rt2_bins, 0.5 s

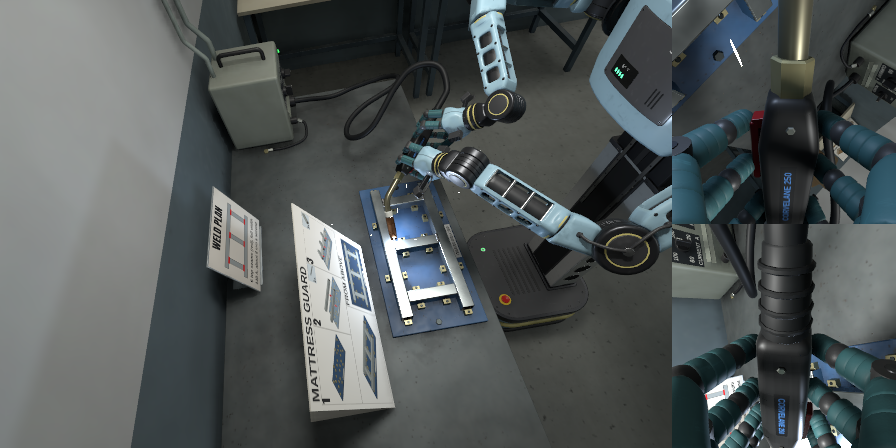R 508 -144 1009, 63 -46 -63, -63 19 -76, 29, tips 19 -21 130, 19 24 130, -19 22 130, -19 -23 131. L 560 -82 980, 31 -74 -60, 68 -27 68, 39, tips 19 27 130, 19 -28 131, -19 -29 131, -19 26 131. Base. Camera 784 523 1668, 0 -54 -84, -99 14 -9

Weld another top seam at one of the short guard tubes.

0 128 130 128 128 128 128 222 128 128 128 128 128 128 128 128 128 128 128 128 128 130 128 128 128 128 199 128 128 128 128 128 128 128 128 128 128 128 128 128 128 128
